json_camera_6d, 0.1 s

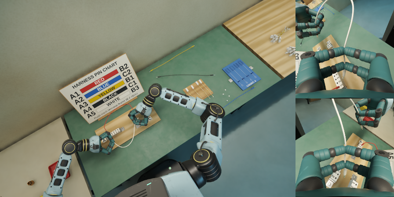R -70 140 933, -49 82 28, -86 -50 -4, 0, tips 19 -4 109, 19 6 110, -19 6 109, -19 -5 110. L -174 231 908, 90 1 44, 2 100 -6, 0, tips 19 5 110, 19 -6 110, -19 -5 110, -19 5 109. Base. Camera 1056, -12 -39 -92
{"right": {"position": [-0.070, 0.140, 0.933], "rotation": [-0.110, 0.257, -0.960, -0.863, -0.505, -0.036], "gripper": 0.000, "thumb": [0.019, -0.004, 0.109], "index": [0.019, 0.006, 0.110], "middle": [-0.019, 0.006, 0.109], "ring": [-0.019, -0.005, 0.110]}, "left": {"position": [-0.174, 0.231, 0.908], "rotation": [0.442, -0.064, -0.895, 0.021, 0.998, -0.061], "gripper": 0.000, "thumb": [0.019, 0.005, 0.110], "index": [0.019, -0.006, 0.110], "middle": [-0.019, -0.005, 0.110], "ring": [-0.019, 0.005, 0.109]}, "base": [0.000, 0.000, 0.000]}

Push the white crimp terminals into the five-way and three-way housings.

{"right": {"position": [-0.069, 0.116, 0.934], "rotation": [-0.128, 0.067, -0.990, -0.778, -0.625, 0.058], "gripper": 0.000, "thumb": [0.019, 0.006, 0.100], "index": [0.019, -0.010, 0.095], "middle": [-0.019, -0.010, 0.095], "ring": [-0.019, 0.011, 0.095]}, "left": {"position": [-0.172, 0.213, 0.907], "rotation": [0.289, -0.181, -0.940, 0.183, 0.974, -0.131], "gripper": 0.000, "thumb": [0.019, -0.006, 0.100], "index": [0.019, 0.010, 0.096], "middle": [-0.019, 0.011, 0.096], "ring": [-0.019, -0.010, 0.096]}, "base": [0.000, 0.000, 0.000]}
